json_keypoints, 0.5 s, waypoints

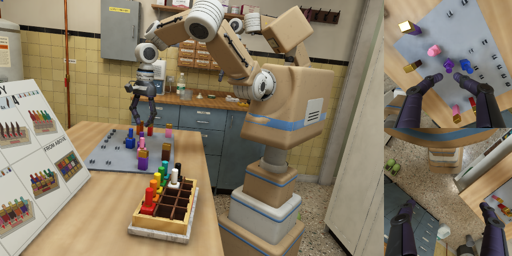R 280 50 1140, 0 0 -100, 0 100 0, 126, tips 0 -74 146, 0 74 147. L 280 548 983, -1 1 -100, 97 25 0, 20, tips 0 19 146, 0 -18 147. Base. Camera -418 1071 1223, 64 -72 -27, -73 -68 10
{"right": {"points": [279.9, 50.4, 1259.6, 279.7, -22.9, 1139.8, 279.7, 123.2, 1139.4], "thumb": [0.0, -74.4, 146.1], "index": [0.0, 73.6, 146.7]}, "left": {"points": [280.3, 547.6, 1102.9, 298.9, 553.3, 982.8, 260.3, 543.3, 983.0], "thumb": [0.0, 18.8, 145.6], "index": [0.0, -17.6, 146.7]}, "base": [0.0, 0.0, 0.000]}

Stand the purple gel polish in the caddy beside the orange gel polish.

{"right": {"points": [279.7, 50.8, 1259.6, 279.5, -22.6, 1139.8, 279.4, 123.5, 1139.4]}, "left": {"points": [281.5, 547.6, 1091.5, 302.5, 553.5, 971.5, 261.0, 542.9, 971.4], "thumb": [0.0, 20.8, 146.6], "index": [0.0, -20.6, 146.7]}}
